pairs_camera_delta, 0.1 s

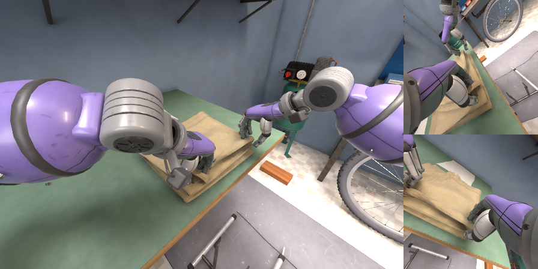R 146 13 479, -8 77 63, -63 -53 57, 28, tips 15 26 124, 21 69 125, 4 68 125, -12 68 122. L -15 92 371, -10 75 65, -70 41 -58, 33, tips 15 -25 125, 21 -72 125, 4 -74 125, -13 -69 122. Base. Head -8 35. Camera 352, 0 -82 -57

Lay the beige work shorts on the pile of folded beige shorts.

R: position x=+6 y=-11 z=-15 rotation rx=-1.0 ry=+0.6 rz=-0.9 grip=+6 thumb thumb_x=+0 thumb_y=-5 thumb_z=+0 index index_x=+0 index_y=+3 index_z=+0 middle middle_x=+0 middle_y=+4 middle_z=+0 ring ring_x=+0 ring_y=+5 ring_z=+0 | L: position x=-3 y=-13 z=-12 rotation rx=-1.5 ry=-2.4 rz=-4.1 grip=+8 thumb thumb_x=+1 thumb_y=+5 thumb_z=+0 index index_x=-1 index_y=-5 index_z=-1 middle middle_x=+0 middle_y=-7 middle_z=-1 ring ring_x=+0 ring_y=-5 ring_z=+0 | base forward=+0 left=+0 turn_left=+0.0
